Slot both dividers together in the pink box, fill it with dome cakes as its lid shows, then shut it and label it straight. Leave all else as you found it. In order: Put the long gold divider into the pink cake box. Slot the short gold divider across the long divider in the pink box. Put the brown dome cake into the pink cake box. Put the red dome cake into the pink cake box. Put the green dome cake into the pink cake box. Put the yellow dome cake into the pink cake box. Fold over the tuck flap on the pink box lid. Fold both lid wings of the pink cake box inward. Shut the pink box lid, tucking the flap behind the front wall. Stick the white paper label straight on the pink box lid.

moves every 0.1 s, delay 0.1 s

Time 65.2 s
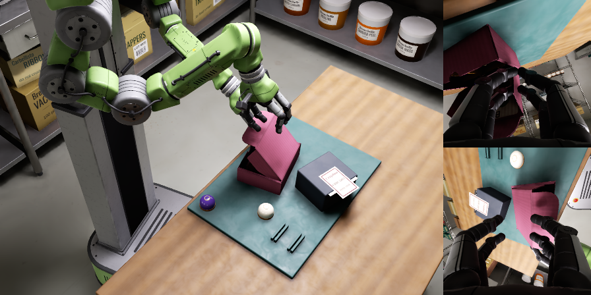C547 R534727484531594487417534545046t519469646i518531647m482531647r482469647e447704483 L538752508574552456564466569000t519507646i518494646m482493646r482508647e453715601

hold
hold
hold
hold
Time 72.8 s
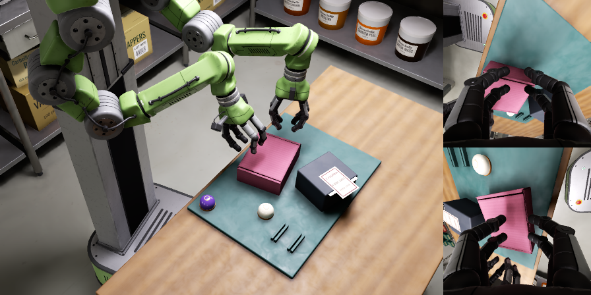C547 R519750486534592480428539558035t519475647i518526646m482527646r482474647e426714480 L548750510495598481599503490023t519519647i518480647m482480647r482521647e487707561

R509487446514545505500t500506498i500493498m500493499r500508498 L510494507503448505500t500495499i500507498m500507498r500493498
R510488442515548505500t500501500i500499500m500498500r500501500 L509495506503448505500t500488495i500517493m500517493r500483493
R509488442515547505500t500499500 L509495506503449504500t500498499i500502499m500503499r500498499
R507489448514542504500m500501501 L508494506503449504500t500503501i500495502m500495502r500504502
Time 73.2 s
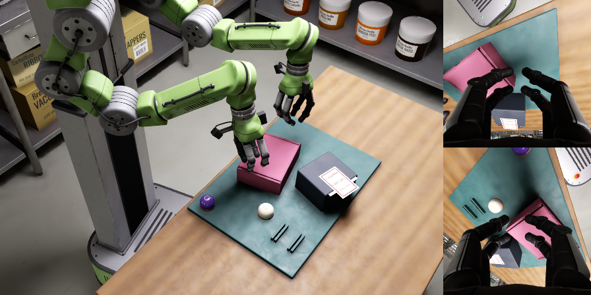C547 R522745465516597484475519595024t519480646i518520645m482521646r482480646e440711480 L553748513501599483580509559008t519513645i518489644m482489644r482512644e487703561

R506490455511537503500 L508494506502449504500t500507503
R504492466508528503500 L508494507502448505500
R502494476506519502500 L509495507503448505500t500501501r500502501
R501497488503510501500 L509494507503449505500e511489494
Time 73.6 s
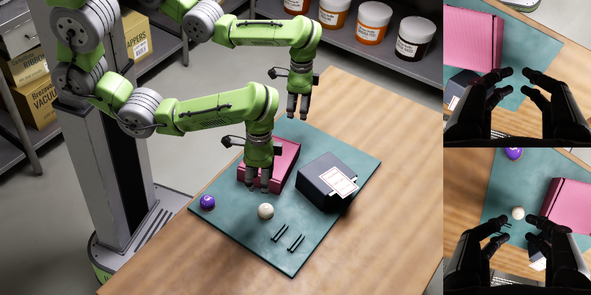C547 R524741447506600496527502596029t519477646i518522646m482522647r482478647e453706473 L557746515505599489520510598015t519516646i518485646m482485646r482515646e488698560

L509494506503449504500e513494493
L509495507503450504500e514495494
L509495506502453504500
L507495505502462503500
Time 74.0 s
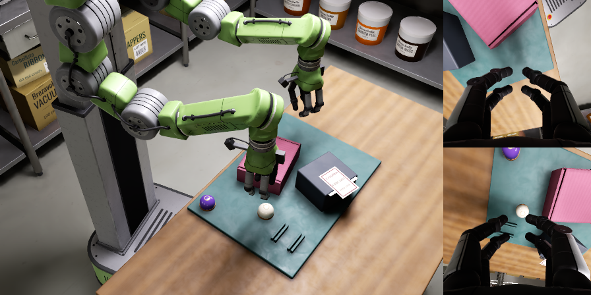C547 R525740443505600499536500593029t519477646i518522646m482522647r482478647e455705471 L561744518503600497450504586015t519516647i518485646m482484646r482516646e493694558

L504497504502473502500e509495496
L501498502501485501500e506501498
L500499501
hold
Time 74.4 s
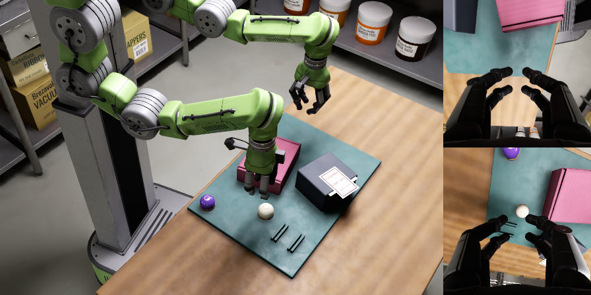C547 R525740443505600498535500594029t519477646i518522646m482522647r482478647e455705471 L563743519500600500419500559015t519516647i518485646m482484646r482516646e496692556

hold
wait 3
R498499501 L498499501
hold
hold
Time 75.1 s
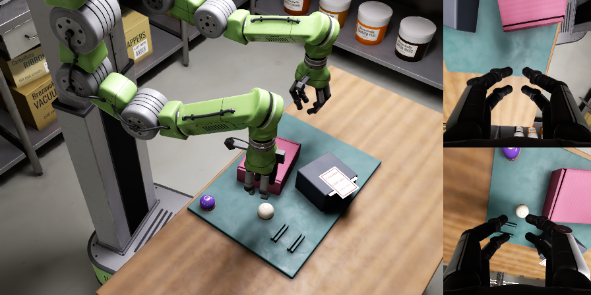C547 R525740444505600498535500594029t519477646i518522646m482522647r482478647e455705471 L563742519500600500419500558015t519516647i518485646m482484646r482516646e496692556

hold
B500500501
L499500500 B500501508
B499501521
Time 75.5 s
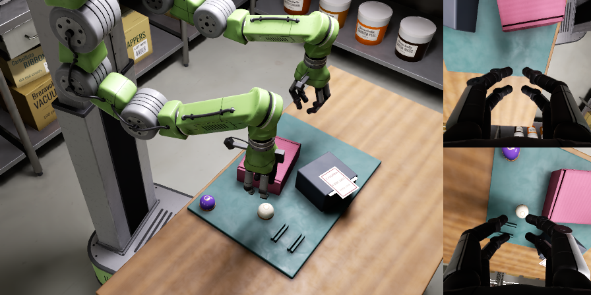C547 R525740444505600498535500594029t519477646i518522646m482522647r482478647e454705471 L563742520500600500419500558015t519516647i518485646m482484646r482516646e496692557

B499502536
B498503550
B497505562
B497505571
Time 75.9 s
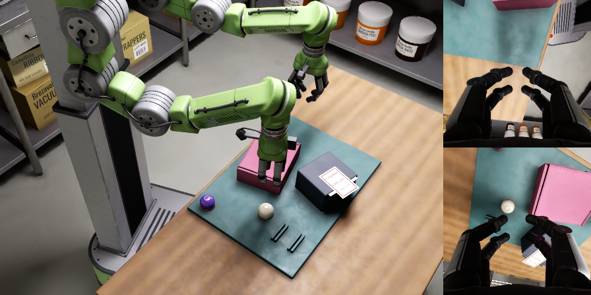C547 R534740456505600499524500597029t519477646i518522646m482522647r482478647e460705474 L564742535500600500413500549015t519516647i518485646m482484646r482516646e494692563

B497505575
B497505576
R499500500 B496506574
B497505570
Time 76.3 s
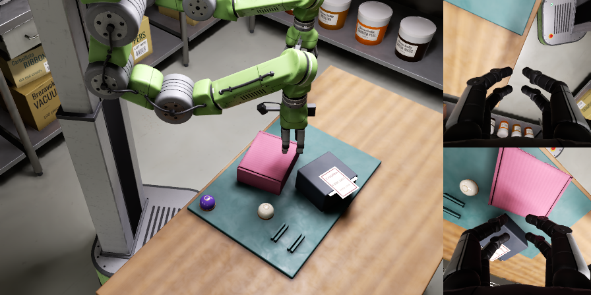C547 R548740483505600500503500600029t519477646i518522646m482522647r482478647e471705484 L560742567500600499404500529015t519516647i518485646m482484646r482516646e486692578

B497504561
B498503550
B499503536
L499499499500500500500 B500502521
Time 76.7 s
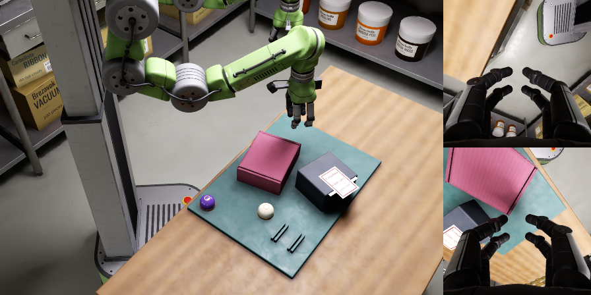C547 R555740505505600501486500599029t519477646i518522646m482522647r482478647e479705494 L553742590500600499401500513015t519516647i518485646m482484646r482516646e477692589

hold
B500500502
B500499503
B500499507
